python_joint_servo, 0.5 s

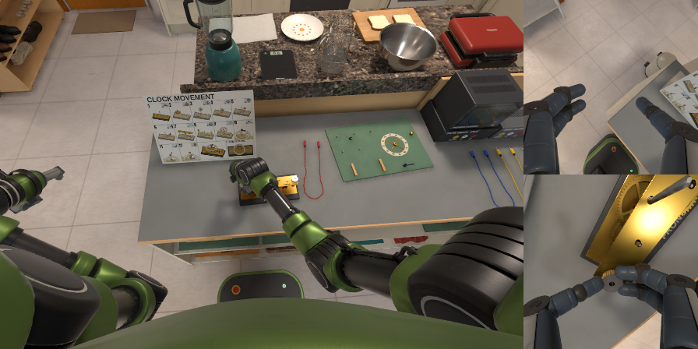R joints -30 8 75 9 -43 167, 505 42 70, 1 1 -100, -77 -63 -1, 13, tips 0 -16 128, 12 13 130, -12 15 130. L joints 59 3 132 49 -106 91, 388 536 395, 39 38 -84, 70 -71 0, 67, tips 0 43 145, 12 -41 147, -12 -41 147. Torso joints 798. Base. Camera 96 -3 983, 44 -3 -90, -7 -100 0
right.servo_j([-0.529, 0.141, 1.302, 0.154, -0.744, 2.909])
right.gripper.move(0.013)
right.move_thumb(0.000, -0.016, 0.128)
right.move_index(0.012, 0.013, 0.130)
right.move_middle(-0.012, 0.015, 0.130)
left.servo_j([1.025, 0.053, 2.305, 0.858, -1.852, 1.584])
left.gripper.move(0.067)
left.move_thumb(0.000, 0.043, 0.145)
left.move_index(0.012, -0.041, 0.147)
left.move_middle(-0.012, -0.041, 0.147)
torso.move(0.798)
base.move(0.000, 0.000, 0.000)

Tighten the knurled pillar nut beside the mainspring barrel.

right.servo_j([-0.535, 0.140, 1.307, 0.144, -0.746, 2.918])
right.gripper.move(0.022)
right.move_thumb(0.000, -0.021, 0.129)
right.move_index(0.012, 0.018, 0.130)
right.move_middle(-0.012, 0.020, 0.130)
left.servo_j([1.026, 0.054, 2.305, 0.858, -1.852, 1.584])
left.gripper.move(0.066)
left.move_thumb(0.000, 0.042, 0.145)
left.move_index(0.012, -0.041, 0.146)
left.move_middle(-0.012, -0.041, 0.146)
